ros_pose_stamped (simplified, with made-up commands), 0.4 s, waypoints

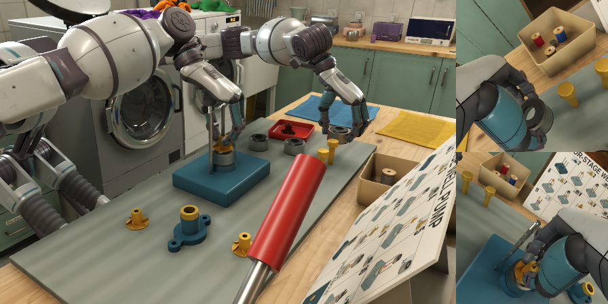R 697 -156 1035, 3 -2 -100, 97 -24 3, 13, tips 20 42 152, 34 74 154, 8 76 154. L 938 104 983, 0 0 -100, -97 25 0, 50, tips 22 -23 153, 34 -94 154, 8 -92 154. Camera 988 -890 1374, -32 84 -44, 93 36 1
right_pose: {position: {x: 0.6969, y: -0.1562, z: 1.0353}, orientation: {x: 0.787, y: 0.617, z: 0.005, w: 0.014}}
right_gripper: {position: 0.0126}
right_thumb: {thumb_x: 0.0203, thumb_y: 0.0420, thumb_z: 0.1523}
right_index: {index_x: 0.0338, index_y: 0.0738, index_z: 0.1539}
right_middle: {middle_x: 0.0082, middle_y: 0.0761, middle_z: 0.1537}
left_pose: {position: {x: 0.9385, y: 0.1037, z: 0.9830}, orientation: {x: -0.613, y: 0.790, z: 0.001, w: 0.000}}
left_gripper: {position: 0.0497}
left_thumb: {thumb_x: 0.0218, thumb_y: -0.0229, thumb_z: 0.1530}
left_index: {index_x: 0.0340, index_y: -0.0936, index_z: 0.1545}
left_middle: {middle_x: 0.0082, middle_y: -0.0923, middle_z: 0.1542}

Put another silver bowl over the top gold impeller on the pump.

right_pose: {position: {x: 0.6929, y: -0.1637, z: 1.1584}, orientation: {x: 0.786, y: 0.617, z: 0.006, w: 0.015}}
right_gripper: {position: 0.0379}
right_thumb: {thumb_x: 0.0212, thumb_y: 0.0280, thumb_z: 0.1534}
right_index: {index_x: 0.0337, index_y: 0.0860, index_z: 0.1548}
right_middle: {middle_x: 0.0092, middle_y: 0.0879, middle_z: 0.1546}
left_pose: {position: {x: 0.9160, y: 0.0802, z: 1.0515}, orientation: {x: -0.612, y: 0.791, z: 0.000, w: 0.000}}
left_gripper: {position: 0.0348}
left_thumb: {thumb_x: 0.0228, thumb_y: -0.0489, thumb_z: 0.1480}
left_index: {index_x: 0.0325, index_y: -0.0806, index_z: 0.1523}
left_middle: {middle_x: 0.0092, middle_y: -0.0803, middle_z: 0.1512}
